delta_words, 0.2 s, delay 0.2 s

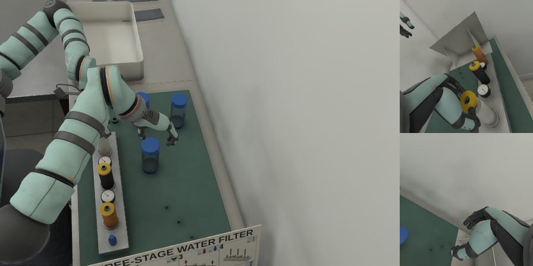R -19 624 413, 0 100 1, 100 0 -6, 50, tips 13 8 105, 17 71 106, 4 70 106. L -201 815 546, -10 99 -11, -73 0 68, 21, tips 14 -16 91, 14 -61 92, 5 -37 55. Base. Camera 985, 11 81 57, 99 -14 0

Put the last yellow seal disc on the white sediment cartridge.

R right 0 tipaway 0 open 1t500500500i500500500m500500500 L right 1 down 9 tipaway 0 close 4t500498499i501505499m500500500 B500500500
